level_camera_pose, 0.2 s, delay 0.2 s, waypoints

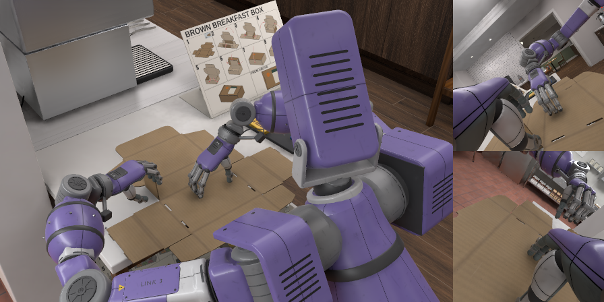R -48 906 1036, -2 100 -1, -80 -2 -60, 86, tips 15 -5 124, 21 97 126, 4 95 125, -12 99 122. L -208 840 950, 37 83 41, -57 55 -61, 40, tips 15 -20 125, 21 -74 125, 4 -74 125, -12 -75 122. Base. Camera 1783, -1 60 80, 100 2 0
R488727509498600499420498440086t500500500i500500500m500500500r500500500 L448710488537583541443555439040t500500500i500500500m500500500r500500500 B500500500

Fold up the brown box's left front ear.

R488729509497600498420497440086t500502500m500503501 L458715463543581541442559444040t500500499
